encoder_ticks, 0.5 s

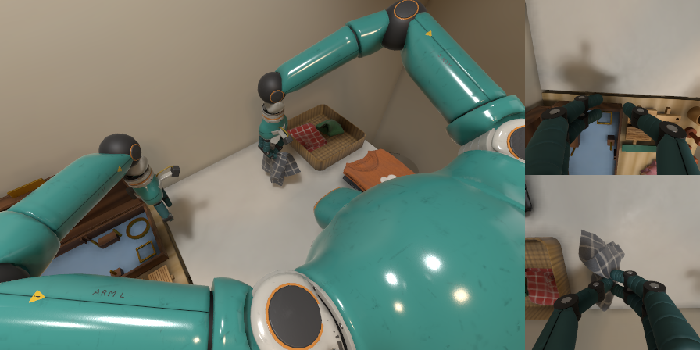R joints 117 39 -101 95 108 -68 -18, 459 -24 968, 5 0 -100, -3 100 -1, 0, tips 0 -8 145, 12 5 147, -12 4 146. L joints 107 84 -101 106 -75 74 -140, 446 336 974, 0 0 -100, -100 -1 0, 27, tips 0 23 145, 12 -21 146, -12 -22 146. Torso joints 474. Base. Camera 1 254 1545, 55 -27 -79, -53 -85 -8
3383,2494,904,3131,3272,1273,1844,0,0,-8,145,12,5,147,-12,4,146,3262,3005,902,3251,1192,2889,450,27,0,23,145,12,-21,146,-12,-22,146,474,0,0,2048

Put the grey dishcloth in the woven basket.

3423,2631,861,3275,3300,1292,2136,0,0,9,136,12,-9,140,-12,-8,140,3262,3005,902,3250,1192,2889,449,27,0,23,145,12,-22,146,-12,-22,146,474,0,0,2048
